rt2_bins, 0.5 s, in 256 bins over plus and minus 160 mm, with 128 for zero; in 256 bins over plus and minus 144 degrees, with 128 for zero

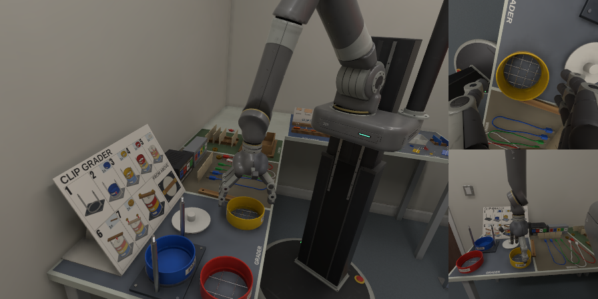R 418 -138 90, 1 0 -100, 72 -70 1, 143, tips 0 -84 176, 30 83 178, 0 82 178, -30 82 178. Base. Camera 1002 323 601, -65 -64 -42, -72 69 5

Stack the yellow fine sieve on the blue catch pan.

0 128 128 111 128 128 128 15 128 128 128 128 128 128 128 128 128 128 128 128 128 128 128
